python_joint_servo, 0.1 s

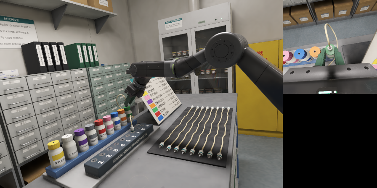R joints 9 55 32 5 51 -7, 876 -183 151, 66 -4 -75, -7 -100 -1, 23. Torso joints 339. Base. Camera 331 519 356, 53 -82 -19, -85 -52 -13
arm.servo_j([0.161, 0.958, 0.564, 0.087, 0.898, -0.121])
arm.gripper.move(0.023)
torso.move(0.339)
base.move(0.000, 0.000, 0.000)

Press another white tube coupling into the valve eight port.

arm.servo_j([0.163, 0.926, 0.562, 0.088, 0.992, -0.044])
